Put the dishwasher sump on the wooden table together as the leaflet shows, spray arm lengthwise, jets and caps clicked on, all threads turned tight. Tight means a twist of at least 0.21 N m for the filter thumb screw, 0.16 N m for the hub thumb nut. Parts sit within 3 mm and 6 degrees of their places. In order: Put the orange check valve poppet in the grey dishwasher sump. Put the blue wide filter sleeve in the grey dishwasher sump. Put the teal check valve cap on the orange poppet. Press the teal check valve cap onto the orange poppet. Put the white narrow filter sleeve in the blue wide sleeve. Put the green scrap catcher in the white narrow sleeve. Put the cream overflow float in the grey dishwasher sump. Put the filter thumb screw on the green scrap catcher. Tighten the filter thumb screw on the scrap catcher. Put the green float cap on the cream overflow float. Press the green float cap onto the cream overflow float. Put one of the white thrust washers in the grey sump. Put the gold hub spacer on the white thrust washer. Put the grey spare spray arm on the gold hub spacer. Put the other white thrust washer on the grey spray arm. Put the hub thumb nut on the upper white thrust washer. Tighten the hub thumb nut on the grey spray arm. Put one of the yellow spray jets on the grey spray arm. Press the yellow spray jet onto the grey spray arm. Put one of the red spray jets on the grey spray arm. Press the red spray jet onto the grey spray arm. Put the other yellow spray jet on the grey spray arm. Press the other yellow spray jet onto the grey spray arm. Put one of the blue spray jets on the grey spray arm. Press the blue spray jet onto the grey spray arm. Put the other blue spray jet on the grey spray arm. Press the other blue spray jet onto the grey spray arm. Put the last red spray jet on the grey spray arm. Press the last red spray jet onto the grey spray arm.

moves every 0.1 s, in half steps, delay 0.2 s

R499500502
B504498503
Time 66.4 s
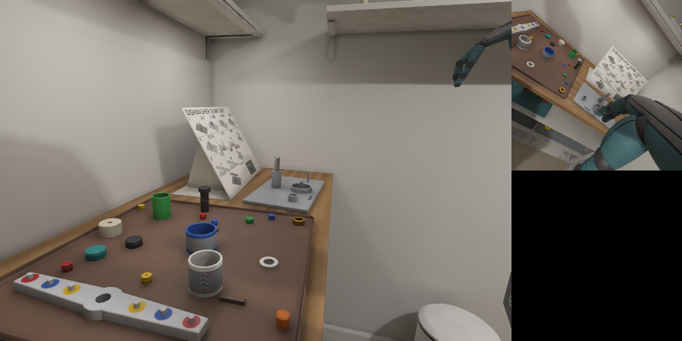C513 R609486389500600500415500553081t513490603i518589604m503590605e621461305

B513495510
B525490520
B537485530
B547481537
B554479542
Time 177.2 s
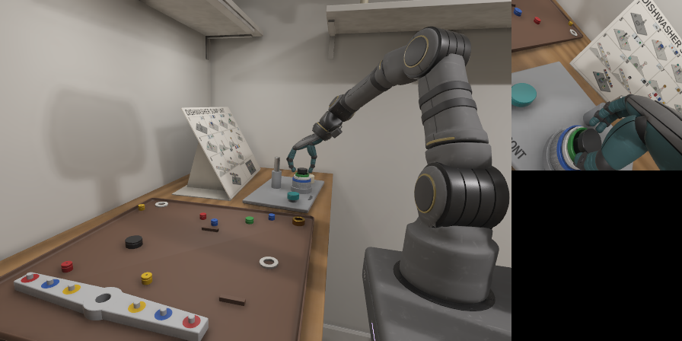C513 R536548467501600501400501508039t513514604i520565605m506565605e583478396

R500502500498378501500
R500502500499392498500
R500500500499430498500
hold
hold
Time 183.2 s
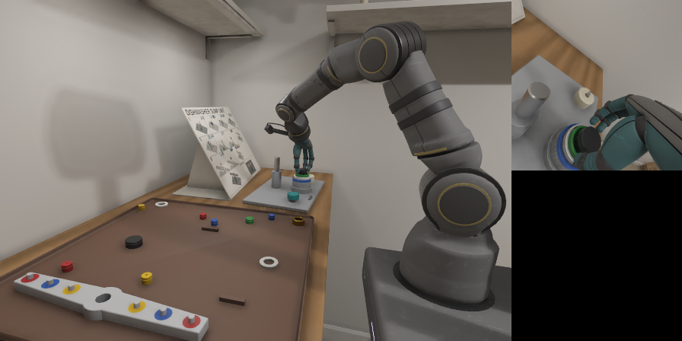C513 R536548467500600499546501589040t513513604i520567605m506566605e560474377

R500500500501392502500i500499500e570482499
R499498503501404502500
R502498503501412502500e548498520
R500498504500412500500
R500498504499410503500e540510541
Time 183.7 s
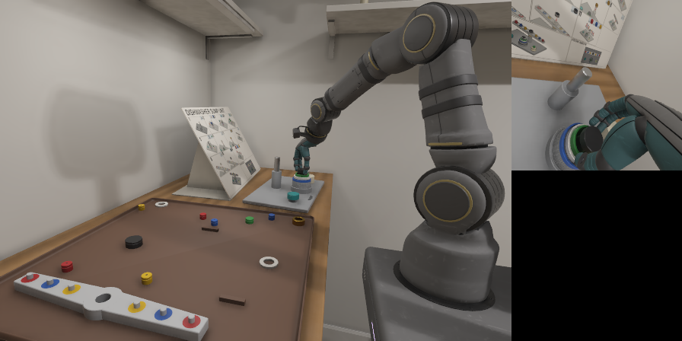C513 R537549466501600500464501593038t512514604i520565605m506565605e575470377

R496496505499402503500
R497498502498390504500
R497498502498380504500
R497498502498376504500
R498500501499374503500
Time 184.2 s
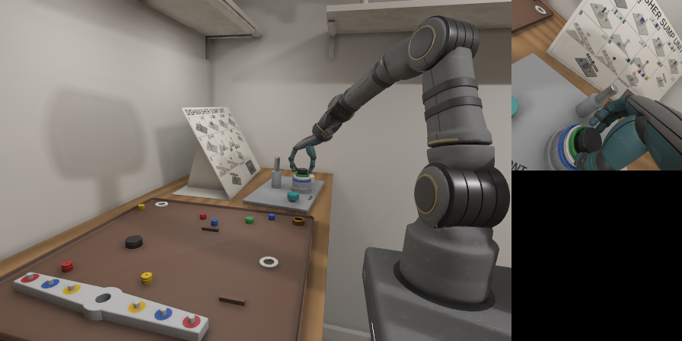C513 R537548467502600500407501538038t512514604i520565605m506565605e582474389

R500500500498374501500
R501502502500374500500
R500500500500376500500
R500502500499392498500
R499500498497434499500
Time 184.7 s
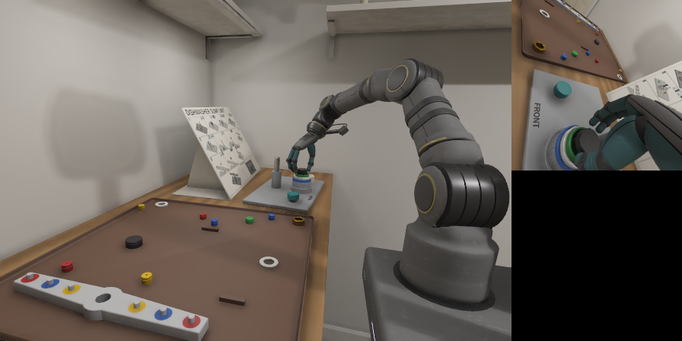C513 R536548467500600501419501442038t512514604i520565605m506565605e581492411

hold
hold
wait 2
Rt500504500i500495500m500496500
Rm500495500
Rt500504500i500494500m500495500
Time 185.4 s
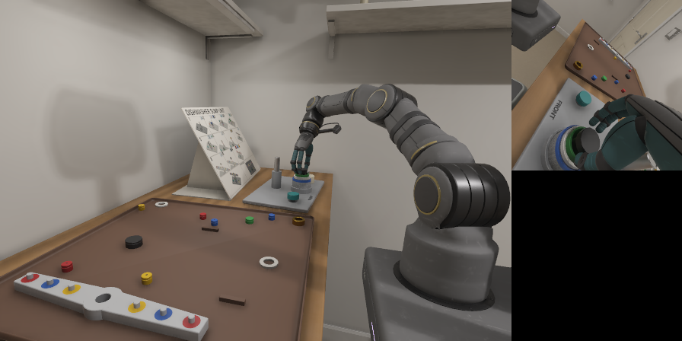C513 R536548467500600500439500421038t512514604i520565605m506565605e576500416

Rt500499500i500494500m500495500
Ri500494500m500495500
Ri500494500m500495500
R500500500i499500500m500495500
Rt501506499i499496499m500498499
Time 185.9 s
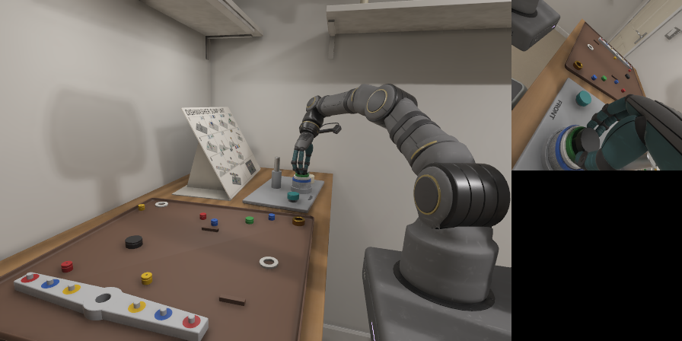C513 R536548467500600500438500421029t512515604i521556606m506557605e576499416

Rt501514498i499493498m500496498
Rt502519496i499489497m499492496
R500500500502516499500t501518496
R498498501502558499500t501519495i498487496m499490496
R498498501500598500500
R500498500500622500500
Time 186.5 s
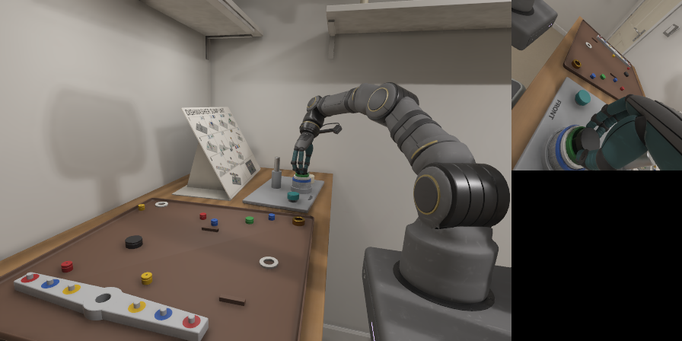C513 R536548467501600500429501430025t512518604i521555606m505555605e578496414

R500498500500630500500m500491497
R500498500500630500500
R500498500501630502500
R502500499502630499500
R501500497502624499500
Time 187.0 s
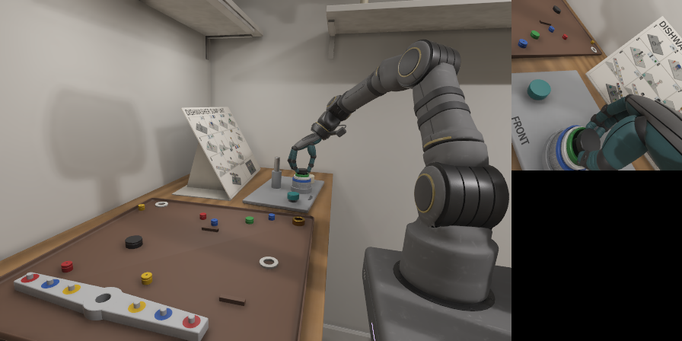C513 R536548467501600499402501522024t510518604i521554606m505555605e583477393

R501500497502612499500t505518495m500490496
R501500497500598500500
R500500496500590500500e465490458
R500500496500588500500
R497500495500586500500e455500477
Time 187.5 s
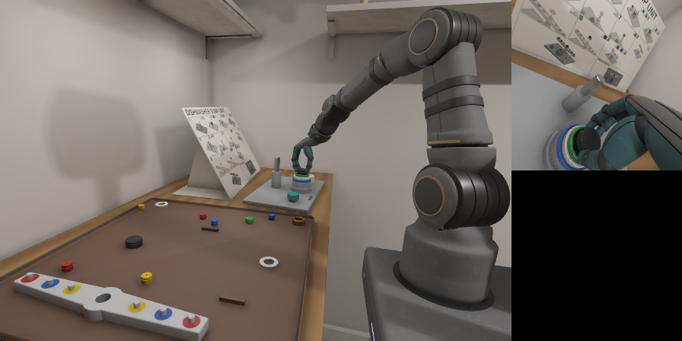C513 R537549467500600499454501589024t511519604i521555606m505556605e576470378

R498500497500594500500t505517496i497486496m500488496
R498498497501608497500
R498498497502622496500e415526508
R496498498502628496500
R495498496501630497500
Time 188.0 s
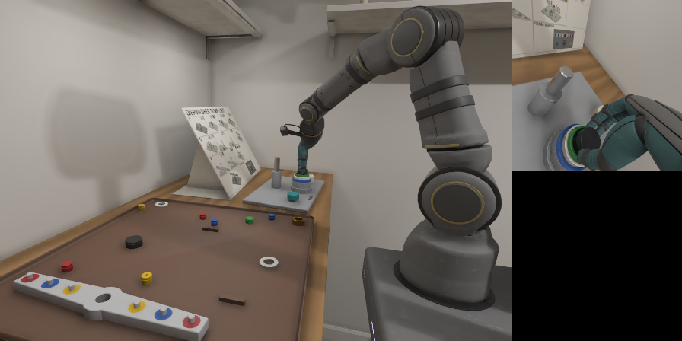C513 R537548467499600499531501595025t512519604i521556606m506556605e564472376

R495498496501630497500
R493498497499630498500
R493498497499630498500
R493498497499608498500
R492500498499564498500
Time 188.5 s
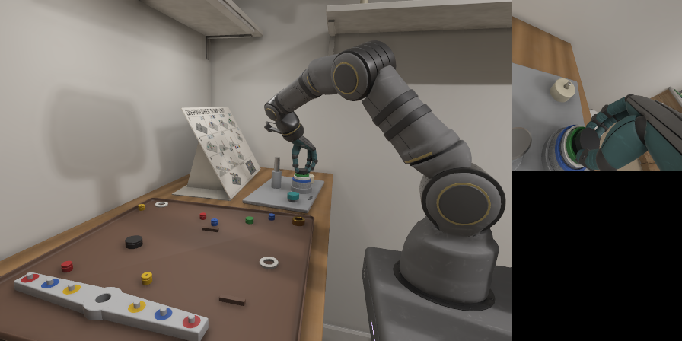C513 R537548467499600500598500522025t512518604i520555606m506556605e544488388

hold
R492498498
hold
hold
Rt502510498i499492498m500494498
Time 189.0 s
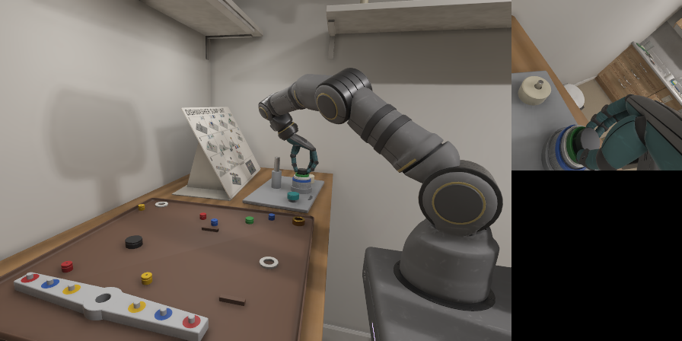C513 R537548467500600500600500493025t512518604i520555606m506556606e542495395

R493498497500494500500t500501500i500499500m500499500
R493498497500484500500t500499500i500501500m500501500
R494498499500470500500t500498500i499501500m500501500
R494500499500436500500t500498500i499501500m500501500
R496500500499404498500t500497500i499501500m500502500
R494500499499380498500t500494500i500508499m500507499
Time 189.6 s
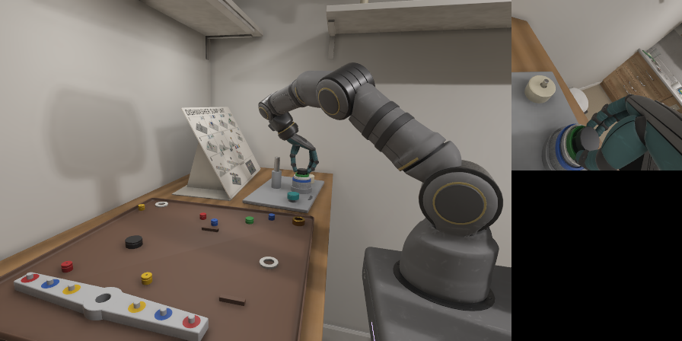C513 R537548467500600501599500512030t513516604i520559607m506559606e543490390

R496498498499374498500t500497500i500508498m500508499
R496498498500372500500t500499500i500505499m500506499
R497500499500374500500t500501500i500501500m500501500
R498500501500376500500i500499500
R499502498498380501500t500501500m500498500
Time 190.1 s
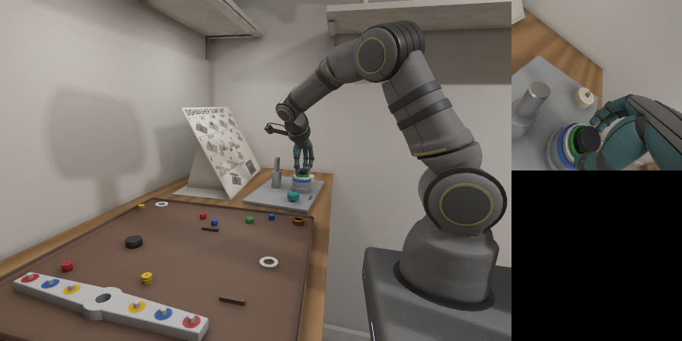C513 R536548467500600500546500589041t512513604i520566605m506566605e559474376

R500500500500392500500i500499500e572482502
R501498502501404502500
R500496504501412502500e548498520
R499498503501412502500
R499498503501408502500e539510539
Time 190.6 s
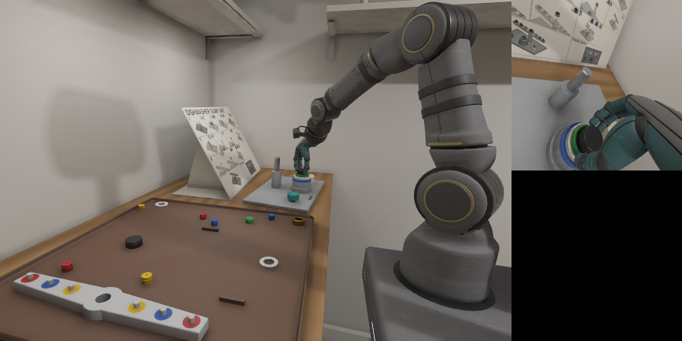C513 R537549466501600499464501593039t513514604i520565605m506565605e574470377

R498496504499402503500
R498496504498392504500
R495498503498382504500
R497500502499374503500
R498500501498374501500
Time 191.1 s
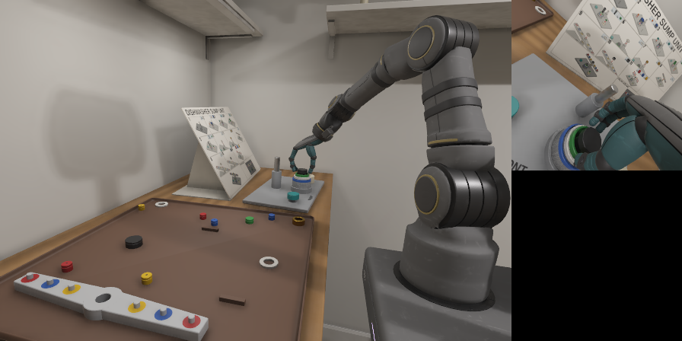C513 R537548467501600500408501538039t513514604i520565605m506565605e581474389

R500500500498374501500
R500500500498374501500
R500502500498374501500
R500502500499392498500
R500500500499434498500
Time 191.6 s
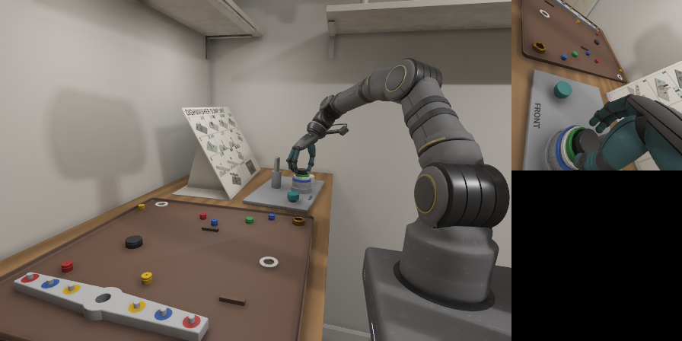C513 R536548467500600500419500442039t513514604i520565605m506565605e580491411

hold
hold
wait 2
Rt500504500i500495500m500495500
Rt500505500
Ri500495500m500495500
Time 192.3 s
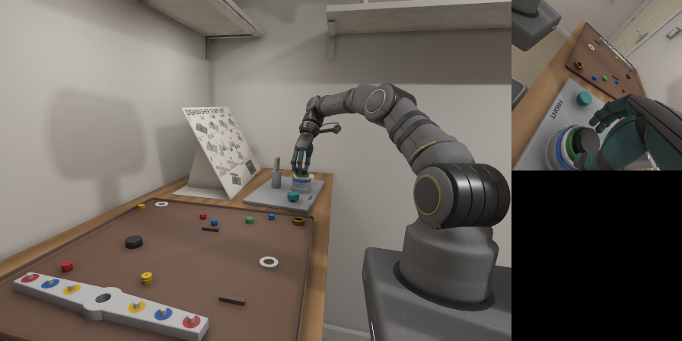C513 R537548467501600500439500421038t513514604i520565605m506564605e575499416

Rt500499500i500495500m500495500
Rt500499500i500495500m500495500
Ri500494500m500495500
Rt500503500i500499500m500499500
Rt501509499i499497499m499497499
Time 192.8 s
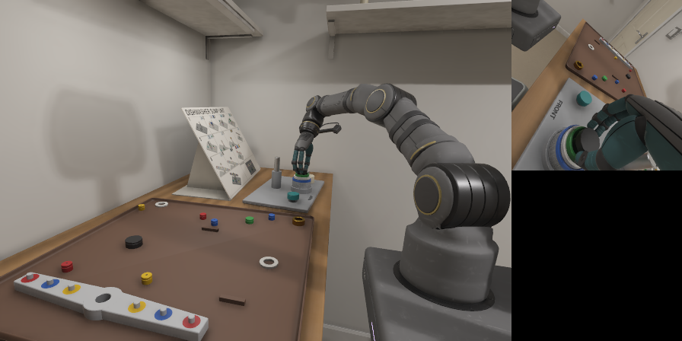C513 R537548467501600500439500421029t512515605i520557606m506557606e575499416

Rt501514497i499495498m499495497
Rt501514497i499493498m500494497
R497500499500516500500t501515497i499492498m500492497
R497498499500558500500t501514497
R499498498500600500500
R499498498501622502500t501513497m500494498
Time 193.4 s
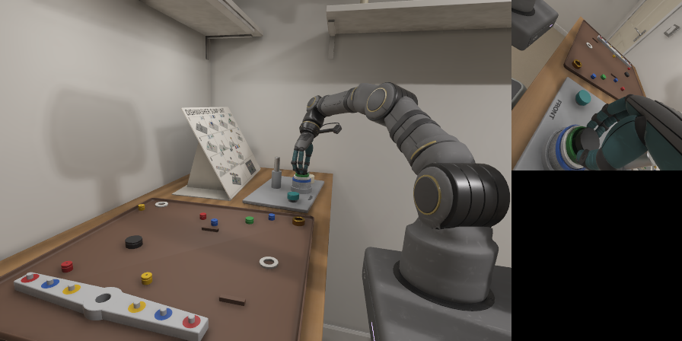C513 R536548467501600500429501429026t512518604i520556605m505556605e577496414

R499498498501628502500t501511498i499494499
R500498500500630500500t502513497
R500498500500630500500t503514497i499494498m499493498
R500500500500630500500t504515497i499493498
R501500497502624499500
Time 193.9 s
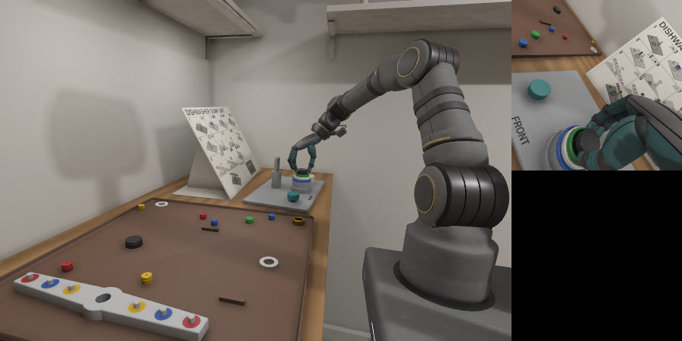C513 R536548467501600500405501532026t511518604i520556605m505557605e582476393

R501500497502612499500m500492497
R501500497500598500500i498492498m500491497
R498500497500590500500e466490460
R498500497500586500500
R497500495502586499500e452500476
